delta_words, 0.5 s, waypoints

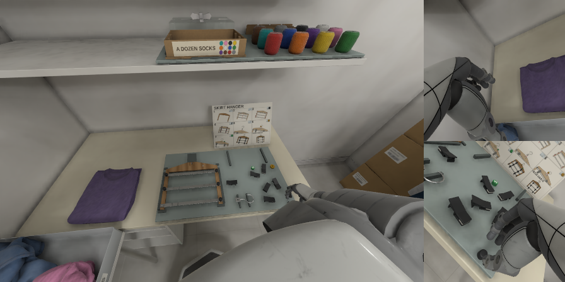R 403 713 280, 0 100 0, -35 0 94, 26, tips 15 29 134, 26 72 136, 6 72 135, -11 44 71. L -607 363 94, 0 100 0, 48 0 -88, 104, tips 9 10 133, 25 -112 135, 6 -113 135, -11 -113 131. Base. Head -29 46. Camera 1535, 0 72 70, 100 0 0

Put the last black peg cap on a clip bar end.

R down 2 tipaway 0 close 1t500500500i500501500m500500500r500500500 L left 1 away 1 B500500500
